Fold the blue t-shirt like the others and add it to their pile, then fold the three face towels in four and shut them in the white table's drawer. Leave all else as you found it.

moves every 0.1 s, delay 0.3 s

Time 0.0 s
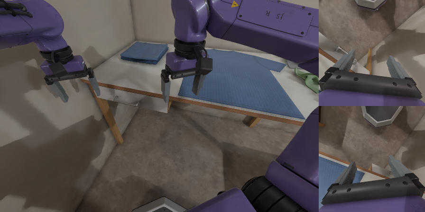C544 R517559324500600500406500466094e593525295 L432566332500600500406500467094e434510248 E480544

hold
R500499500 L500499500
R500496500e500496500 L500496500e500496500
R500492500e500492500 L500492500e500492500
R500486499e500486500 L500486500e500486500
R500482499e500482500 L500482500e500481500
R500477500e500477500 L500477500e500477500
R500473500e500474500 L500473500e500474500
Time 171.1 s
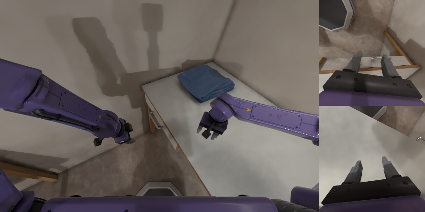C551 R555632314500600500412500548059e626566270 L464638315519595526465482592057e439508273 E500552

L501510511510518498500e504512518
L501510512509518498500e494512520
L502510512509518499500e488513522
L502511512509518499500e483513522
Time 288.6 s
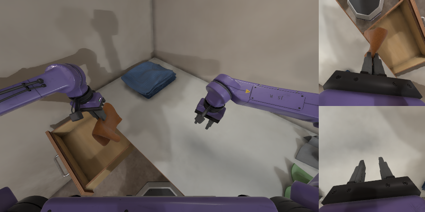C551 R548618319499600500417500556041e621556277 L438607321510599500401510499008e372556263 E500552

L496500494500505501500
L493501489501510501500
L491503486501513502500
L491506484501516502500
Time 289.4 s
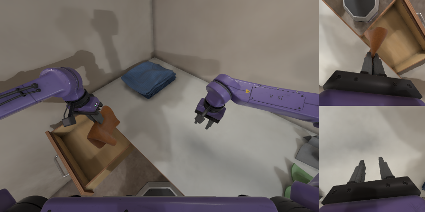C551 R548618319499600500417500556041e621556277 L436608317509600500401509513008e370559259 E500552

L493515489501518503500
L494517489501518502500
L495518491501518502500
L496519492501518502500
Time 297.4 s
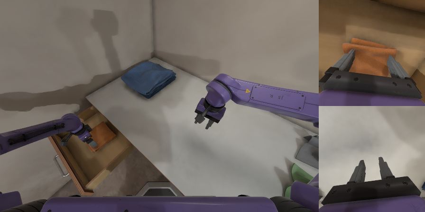C551 R548617319499600500417500556041e621556277 L392678324500600500426500567094e370572261 E500552

hold
hold
L499501500
hold
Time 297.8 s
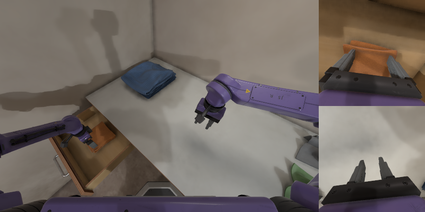C551 R548617319499600500417499556041e620556277 L392680324500600500426500567094e370572262 E500552

L500501500
L501502501
L503502503
L505502506
L509501510
L511501512
L512501514
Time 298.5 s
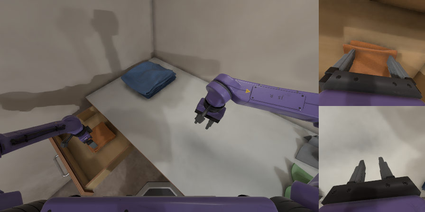C551 R548617319499600500417499556041e620556277 L392680324500600500426500567094e370572263 E500552

L512501514
L512501514
L512501513
L512501513
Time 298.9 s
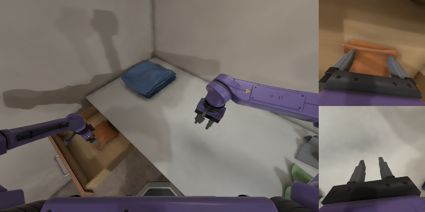C551 R548617319499600500417499556041e620556277 L395680327500600500426500567094e372572267 E500552

L512501513
L512502513
L512502513
L512501513
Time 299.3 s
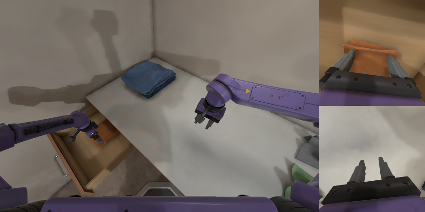C551 R548617319499600500417499556041e621556277 L399680332500600500426500567094e374571272 E500552

L511501513
L510501511
L507501508
hold
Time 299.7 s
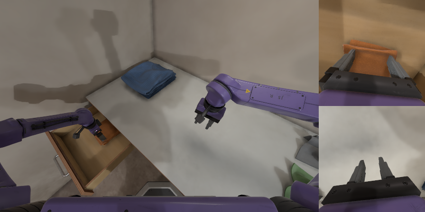C551 R548617319499600500417499556041e620556277 L402680336500600500426500567094e377571277 E500552

hold
hold
L500499500
L500493500
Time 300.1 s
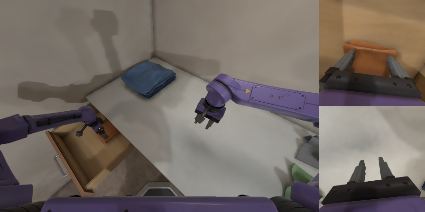C551 R548617319499600500417499556041e620556277 L405680339500600500426500567094e379571280 E500552

L499484499500500500494
L498471497500499500500
L496460493500499500493
L494453487500498500494
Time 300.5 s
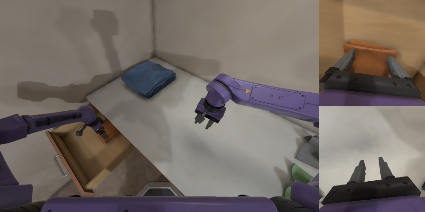C551 R548617319499600500417500556041e621556277 L405679338500600500426500567093e379571279 E500552

L493451482500497500494e480490460
L493452479e481496458
L495453478499497500494e483501458
L499457480499497500500e487503464
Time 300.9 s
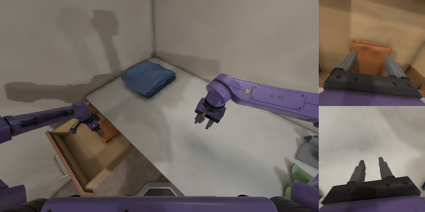C551 R548617319499600500417500556041e620556277 L403666336500600501425499566081e375566273 E500552

L504460483499497500496e491504472
L510463488499497500500
L514465492499498500497
L520466495499498500500
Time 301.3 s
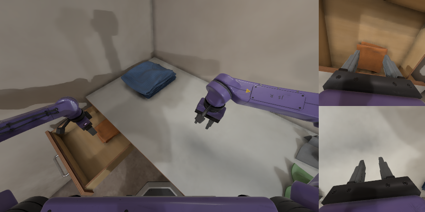C551 R548617319499600500417500556041e621556277 L402651329500600501423499563065e369566259 E500552

L524467497499498500496
L530468500499498500500
L534470502499498500496
L540472504500498500500
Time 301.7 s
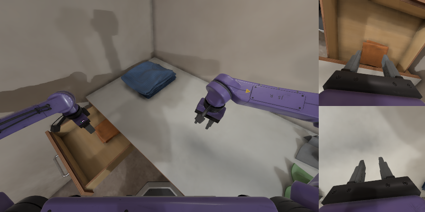C551 R548617319499600500417500556041e621556277 L407639326500600501421500561058e368566254 E500552

L544473506500498500497
L549474508500498500500e519472532
L553476511500498500496e524472537
L558479513
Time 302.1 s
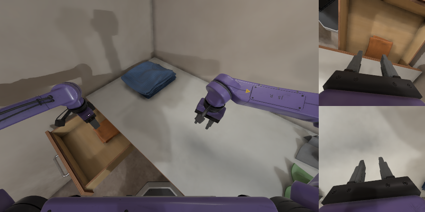C551 R548617319500600500417500556041e621556277 L418629327500600500419500559051e370560259 E500552

L560481516500498499500
L555485515
L545489513
L528494508
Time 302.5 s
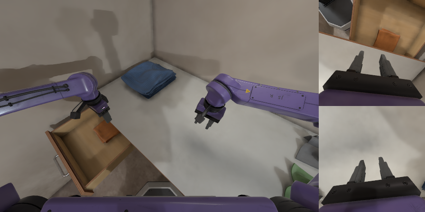C551 R548617319500600500417500556041e621556277 L436621331499600500418499557047e377550270 E500552

L514497504
hold
hold
hold
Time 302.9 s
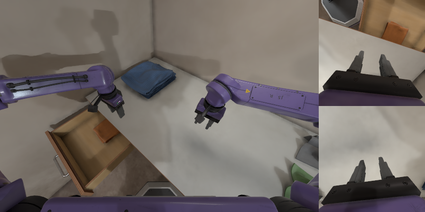C551 R548617319499600500417500556041e620556276 L450618335500600500417500556047e388543281 E500552

hold
B500500498
B500500493
L499500500 B500500486
B500500477
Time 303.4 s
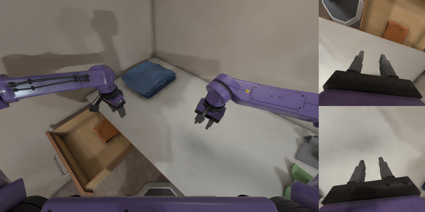C551 R548617319499600500417500556041e620556277 L450618335500600500417500556047e388542281 E500552

L501500500 B500500469
B500500462
R501500499 B500500455
R501500499 B500500448
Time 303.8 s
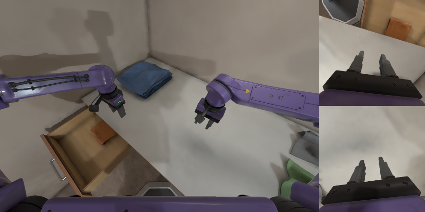C551 R548617319500600500417500556041e620556278 L450618335500600500417500556047e388542280 E500552

B500500441
L501499500 B500500436
R501500500 B500500430
B500500425
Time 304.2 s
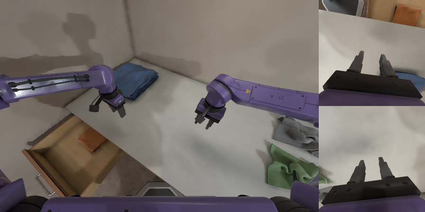C551 R548617319500600500417500556041e620556279 L451618335500600500417500556047e387542279 E500552

L501500500 B500500421
B500500417
B500500414
B500500412
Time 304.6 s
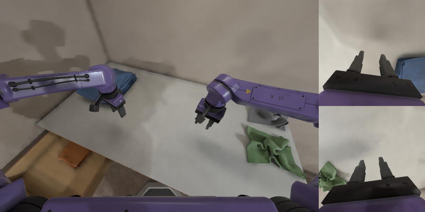C551 R548617319499600500417500556041e619556279 L451618335500600500417500556047e387542278 E500552

R501500499 B500500411
B500500409
B500500409
B500500409
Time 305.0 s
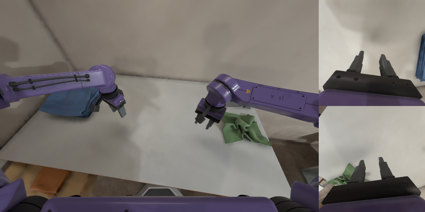C551 R548617319499600500417499556041e619556280 L451618335500600500417500556047e387542278 E500552

B500500411
B500500413
B500500416
B500500419
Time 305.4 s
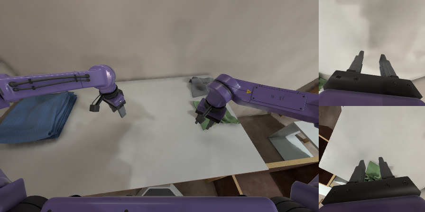C551 R549617319499600500417499556041e619556280 L451618335500600500417500556047e387542278 E500552

B500500423
B500500428
R499499500 B500500433
B500500438
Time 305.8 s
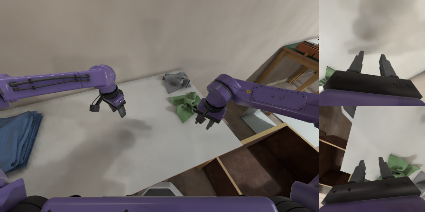C551 R549617319499600500417499556041e619556279 L451618335500600500417500556047e387542279 E500552

L499500500 B500500445
R499500500 B500500452
B500500459
B500500466
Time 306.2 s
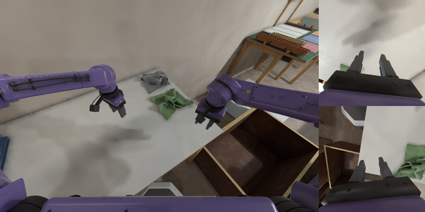C551 R548617319499600500417499556041e620556278 L451618335500600500417500556047e388542279 E500552

B500500473
L499500499 B500500481
R499500500 B500500489
L498500499
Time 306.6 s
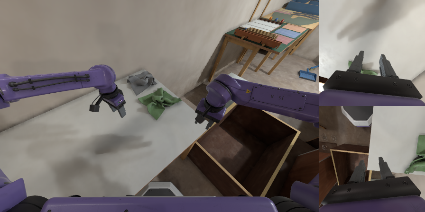C551 R548617319499600500417499556041e620556277 L451618335500600500417500556047e388542281 E500552

hold
L499500500
hold
hold
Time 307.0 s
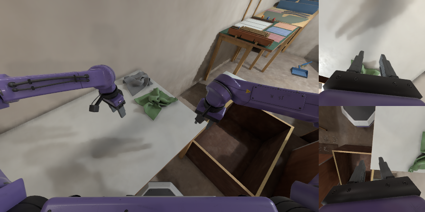C551 R548617319499600500417499556041e621556276 L450618335500600500417500556047e388542282 E500552

R493502504500501500500 L502502509500501500497
R484504509500502500500 L504504520501502499500
R471508517500503500500 L507507536501503499500
R463511523500504500500 L509510546502504498500
R457513526500505500500 L511512551502505498500e525514529
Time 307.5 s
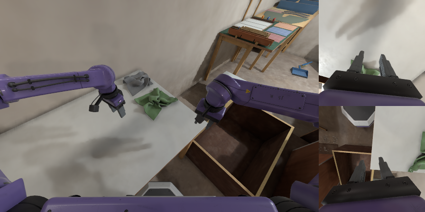C551 R548617319499600500417499556041e620556277 L450618335500600500418500557044e389542282 E500552

R455514527500506500500 L511514551502505498500
R455515526500506500500 L510515549502505498497
R455516526501505500500 L510516546503505498500
R455517525501505500500 L510516542503505498500
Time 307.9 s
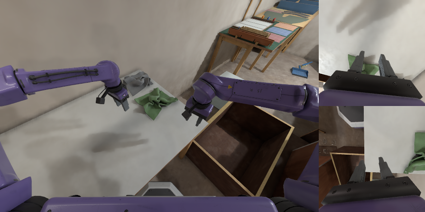C551 R537621325500600500419500559041e611555287 L453621348502600501420501560044e395544289 E500552

R455517525501505501500 L509517539503505498500
R456518525501506501500 L508518536503505498500e521523517
R456519525501506501496 L507519533503506498496
R456521524501506500500 L507520530503506498500
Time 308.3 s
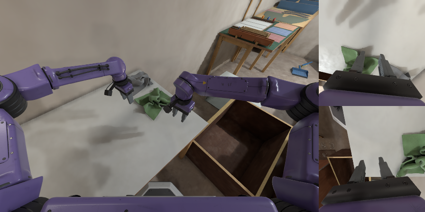C551 R523626334501600499423501564041e597556299 L456626364504600503424501565041e405550298 E500552

R457522524501506500500 L507522528503506498500
R457523523501507500500 L507523525503506498500
R459523523501507501500 L506524522503506499497
R464521519501506501500 L505521517503506499500
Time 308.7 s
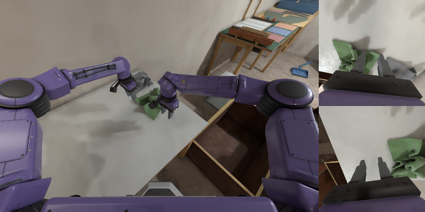C551 R508632342500600499428501569037e581560306 L459632375506600505428501569037e412557303 E500552

R472517515501504501497 L503517513
R484510509 L502510507
R493505505 L501504503501501500500
hold
